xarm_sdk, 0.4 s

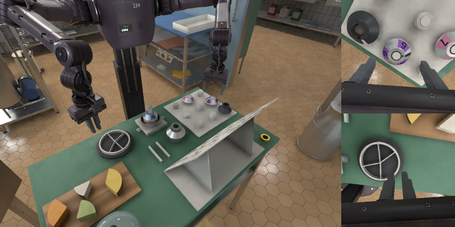R 549 -321 1008, 1 0 -100, 39 -92 1, 13. L 485 297 932, -1 0 -100, -74 -67 0, 84. Base. Camera 1103 -301 1505, -66 36 -67, 48 88 0
right.set_servo_cartesian([549.0, -320.6, 1008.1, 179.6, -0.3, 22.7])
right.set_gripper_position(100)
left.set_servo_cartesian([485.1, 297.0, 932.4, 179.7, 0.1, -47.7])
left.set_gripper_position(647)
base.move(0.0, 0.0, 0.0)

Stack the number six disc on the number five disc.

right.set_servo_cartesian([549.7, -321.7, 1007.2, 179.8, -0.3, 22.7])
left.set_servo_cartesian([486.7, 301.5, 918.2, 180.1, 0.0, -46.2])
base.move(-0.1, 0.0, 0.0)
